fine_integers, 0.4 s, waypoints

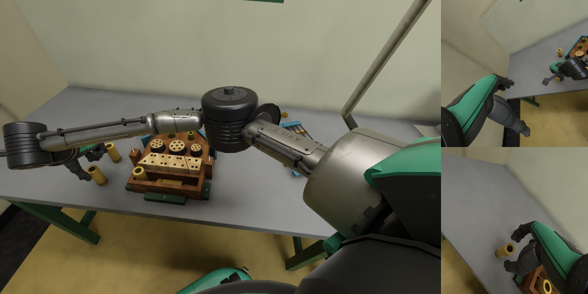R 529 131 89, 1 3 -100, 97 -24 0, 51, tips 15 14 124, 24 79 125, 7 80 125, -10 40 66, -22 39 60. L 410 331 396, 0 0 -100, -99 16 0, 96, tips 15 12 123, 21 -106 124, 4 -106 125, -13 -107 122, -28 -104 102. Base. Head -28 43. Camera 114 -39 505, 58 -34 -74, -46 -88 4
52932,13080,8908,-24642,-19216,-407,5107,1527,1375,12411,2380,7949,12535,673,8016,12521,-993,3991,6594,-2159,3926,5960,40978,33077,39632,-20322,23948,-44,9600,1507,1202,12308,2109,-10567,12423,400,-10620,12530,-1253,-10690,12154,-2813,-10437,10222,0,0,0,-4859,7499

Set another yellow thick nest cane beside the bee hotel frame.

52943,13029,15852,-24761,-19292,17,5124,1536,1439,12404,2377,8019,12535,669,8023,12517,-998,3987,6578,-2119,3937,5905,40960,33084,39641,-20319,23945,-45,9600,1506,1202,12308,2108,-10567,12423,400,-10620,12530,-1254,-10690,12154,-2813,-10437,10222,0,-10,-1,-4855,7496
